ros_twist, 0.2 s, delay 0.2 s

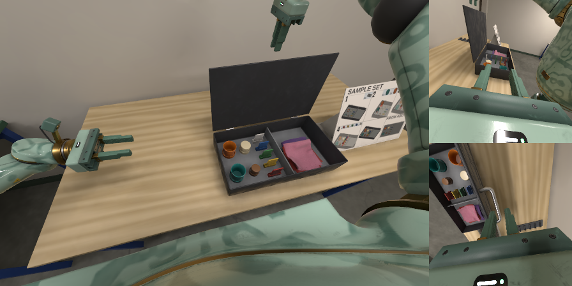R 617 -360 391, 4 -1 -100, 100 -3 4, 19. L 403 170 265, -3 -99 -11, -100 2 1, 40. Base. Head -14 55. Camera 122 -17 604, 56 -14 -82, -24 -97 0

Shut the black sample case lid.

right_twist: {linear: {x: -0.009, y: 0.005, z: -0.030}, angular: {x: -0.01, y: 0.13, z: 0.00}}
right_gripper: {position: 0.019}
left_twist: {linear: {x: 0.000, y: 0.000, z: 0.000}, angular: {x: 0.00, y: 0.00, z: 0.00}}
left_gripper: {position: 0.040}
cmd_vel: {linear: {x: 0.000, y: 0.000}, angular: {z: 0.00}}
head: {pan: 0.00, tilt: 0.00}
